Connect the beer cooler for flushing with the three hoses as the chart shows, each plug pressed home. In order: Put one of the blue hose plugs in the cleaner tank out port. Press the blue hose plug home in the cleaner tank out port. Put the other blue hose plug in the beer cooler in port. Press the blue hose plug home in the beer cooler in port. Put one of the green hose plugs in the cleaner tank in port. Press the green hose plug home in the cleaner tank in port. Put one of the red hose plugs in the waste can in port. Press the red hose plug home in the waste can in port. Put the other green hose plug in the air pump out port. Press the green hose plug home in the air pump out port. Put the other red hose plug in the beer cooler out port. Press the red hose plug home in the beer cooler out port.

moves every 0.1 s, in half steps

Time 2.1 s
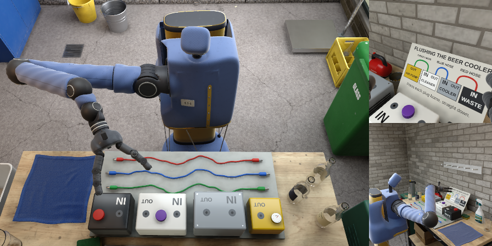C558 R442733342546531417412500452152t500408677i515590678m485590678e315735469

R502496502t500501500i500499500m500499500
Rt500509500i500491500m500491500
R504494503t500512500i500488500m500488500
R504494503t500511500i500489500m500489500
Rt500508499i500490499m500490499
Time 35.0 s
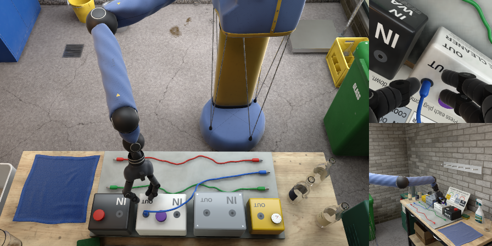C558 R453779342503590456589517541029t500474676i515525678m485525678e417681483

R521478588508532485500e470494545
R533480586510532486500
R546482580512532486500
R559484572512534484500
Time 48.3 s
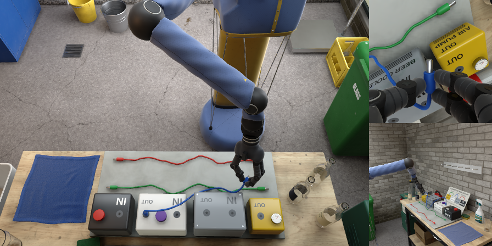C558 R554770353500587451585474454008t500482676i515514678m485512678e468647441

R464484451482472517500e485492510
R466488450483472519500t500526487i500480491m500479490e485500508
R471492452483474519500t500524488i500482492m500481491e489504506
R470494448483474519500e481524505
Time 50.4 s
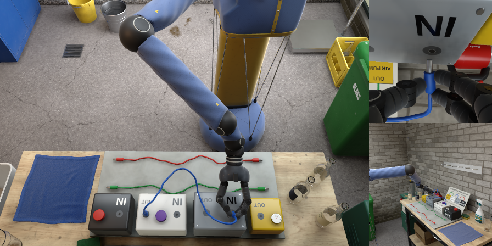C558 R541772323499554416600498498008t500483676i515514678m485512678e456665445

R504504514463500497500t500533482i500474487m500473486e472562516
R502506516465500497500
R502504514465500497500
R504502512467500497500
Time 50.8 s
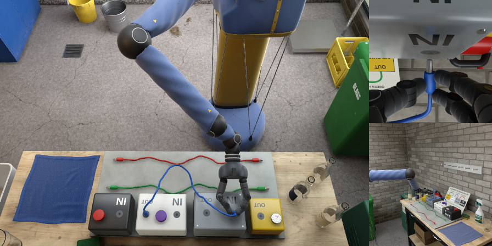C558 R541773325499531405600496498008t500483676i515514678m485512678e455673445

R504506512469500496500
R504504512469500498500
R502504512469500498500e567542462
R501504510471502498500e543582479
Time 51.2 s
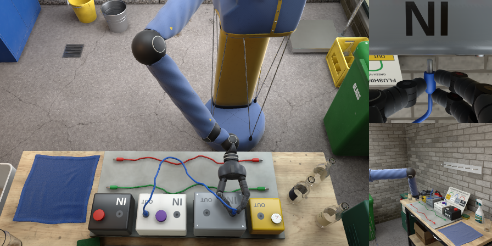C558 R541774327500511401600493499008t500483676i515514678m485512678e467675438

R496510511479502497500e523582491
R499508506e506558499
R500504502i500475488m500474487e497538505
R505508503t500527486i500479490m500478489e491540507
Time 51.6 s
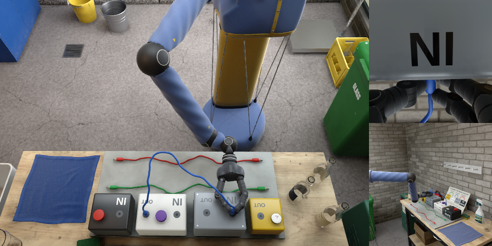C558 R540776328499503400600492499008t500483676i515514678m485512678e469686437

R505508503t500523489i500482492m500481491e491536507
R502512502t500524488i500481491m500480490e489536510
R502512500t500528486i500478490m500477489e489536510
R500514502t500531483i500476488m500475487e489534510
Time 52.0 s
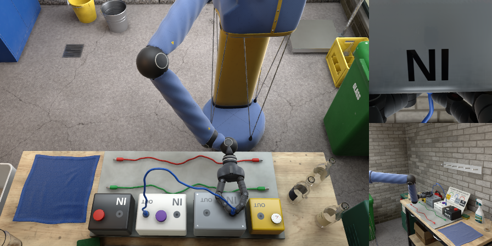C558 R541778328499502400600492499008t500483676i515514678m485513678e467693439

R500510502t500533482i500474487m500473486e493524507
Re495514505
Rt500532482
R502504502500500502500
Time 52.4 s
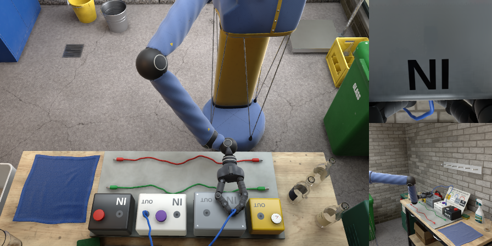C558 R541779328499502400600491499008t500483676i515514678m485512678e466695440

hold
hold
hold
hold
R504498501t500530484i500477489m500476488e491508507
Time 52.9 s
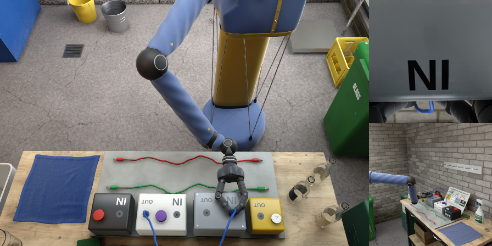C558 R541779328499502400600492499008t500483676i515514678m485512678e467695440

R506492501t500518491i500487494m500487493e485512510
Rt500501498i500502499m500502498
R505492503t500494501i500508501m500509500
R507492503t500494501i500508501m500509501
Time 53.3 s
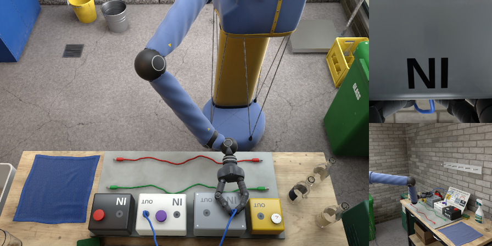C558 R541779328499502400600492499012t500481676i515516677m485515677e465696441

R507492503502500500500t500494501i500507501m500508501
R504492501512500502500i500503500m500503500e459498524
R500490502523500503500i500500499e426498547
R497490505529498504500t500501500i500499500e417500555
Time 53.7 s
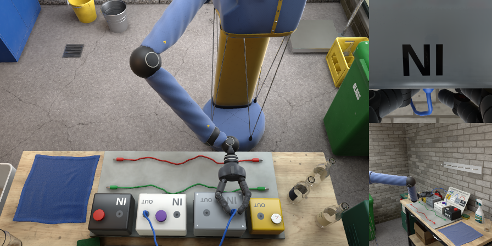C558 R542778328498511401600493498024t500475677i515522678m485522678e458695445

R499488504531496506500e421510556
R500488502529496508500e437518550
R500490502530496510500t500501500e453512539
R500488502530496510500e468504527
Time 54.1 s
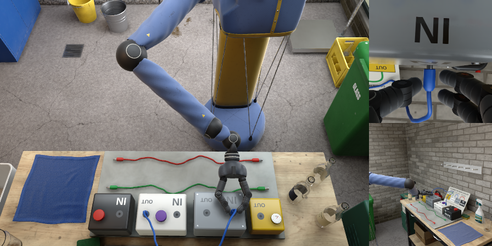C558 R542777328499531405600500499023t500477677i515522678m485522678e445697454

R498490502532494509500e484500514
R498492500532494511500
R498488500532492511500e506502497
R500490500532492513500e514502488
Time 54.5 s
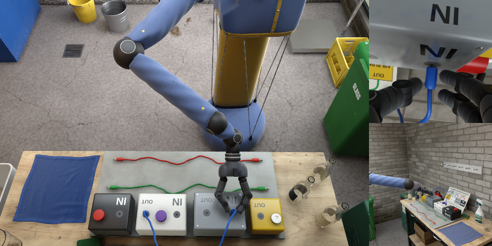C558 R541776328500551414600507504022t500477677i515522678m485522678e443697456

R498490500535490515500
R500492500535490515500
R502490500532488513500
R502490498532486513500
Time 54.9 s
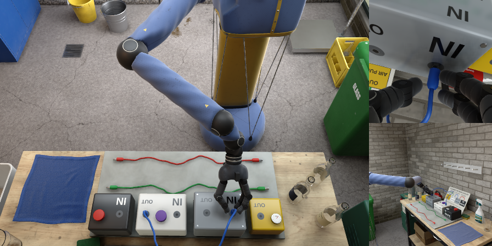C558 R540775328500570428598515515022t500477677i515522678m485522678e448693451

R500490498532486513500
R502490498530486514500
R502492498530484514500
R502490498530482512500
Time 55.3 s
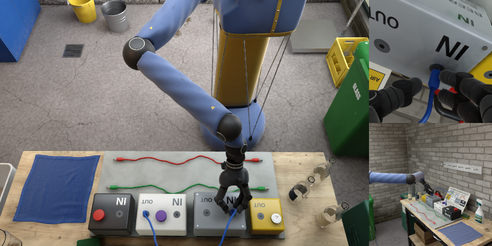C558 R539774327500584446593519530022t500477677i515522678m485522678e457686444

R502492500522488509500
hold
hold
R500496502500500500500
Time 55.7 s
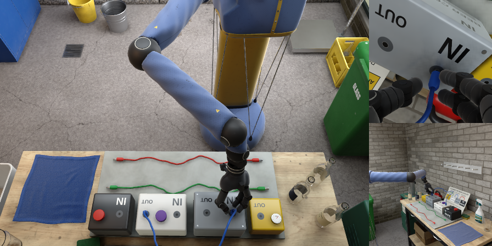C558 R539773327500589454591519537022t500477677i515522678m485522678e461683441

hold
Rt500502500i500498500m500499500
Rt500505500i500495500m500496500
Ri500495500
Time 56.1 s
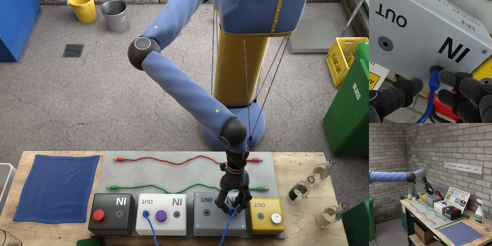C558 R539773327500589454591519537019t500479677i515520678m485521678e461683441

Rt500505500i500494500m500496500
Rt500505500i500494500m500496500
Rt500505500i500494500m500496500
Rt500505500i500494500m500496500
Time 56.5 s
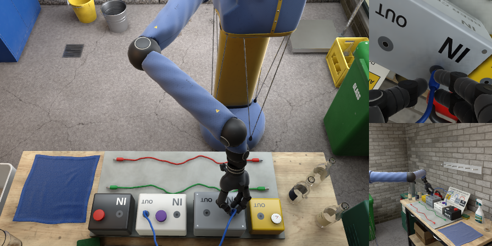C558 R539773327500589454591519537007t500485677i515513678m485516678e461683441

Rt500505500i500494500m500495500
Rt500505500i500494500m500501500
Rt500505500i500494500m500501500
Rt500502499i500498499m500498499
